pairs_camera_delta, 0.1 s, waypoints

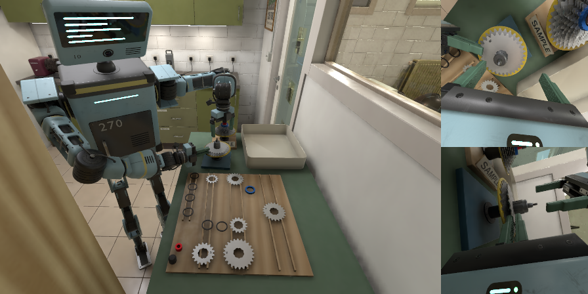R -69 16 1052, 85 -23 46, 5 -85 -52, 6. L 10 -82 1054, -1 83 56, 77 -35 54, 110. Base. Camera 688, 1 -83 -55

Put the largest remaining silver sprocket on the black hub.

R: position x=-8 y=+3 z=-5 rotation rx=-0.1 ry=+0.0 rz=+0.2 grip=+2 | L: position x=+0 y=-1 z=+0 rotation rx=-0.1 ry=-0.1 rz=-0.2 | base forward=+0 left=+0 turn_left=+0.0
